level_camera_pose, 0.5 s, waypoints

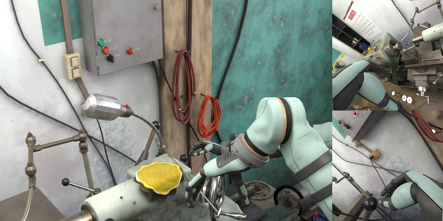R 78 944 1558, -81 8 -58, -59 0 81, 3, tips 13 32 105, 18 47 105, 4 47 105. L 81 526 696, 0 100 0, 99 0 -13, 81, tips 13 10 103, 18 -89 104, 3 -89 105. Camera 1991, -1 44 90, 100 3 0
R519736640419508442441500581003t500500500i500500500m500500500 L520631424500600500599500487081t500500500i500500500m500500500

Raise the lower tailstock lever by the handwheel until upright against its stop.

R519742640419509442442500581003t500500499
